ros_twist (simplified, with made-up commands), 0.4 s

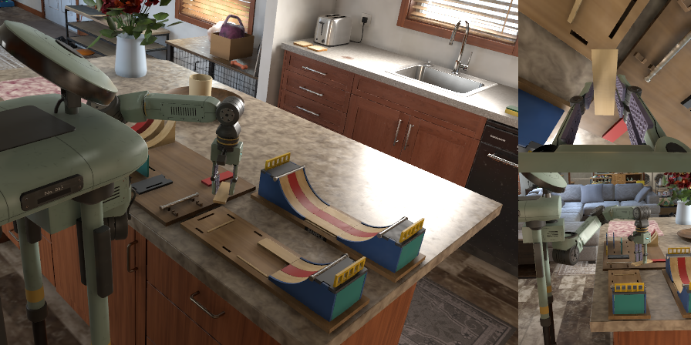R 620 -50 64, 1 0 -100, -49 87 0, 36. Base. Camera -447 -928 837, 73 51 -46, 62 -78 10

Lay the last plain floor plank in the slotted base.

twist: {linear: {x: -0.114, y: -0.188, z: -0.004}, angular: {x: 0.00, y: 0.00, z: 0.67}}
gripper: {position: 0.000}
cmd_vel: {linear: {x: 0.000, y: 0.000}, angular: {z: 0.000}}
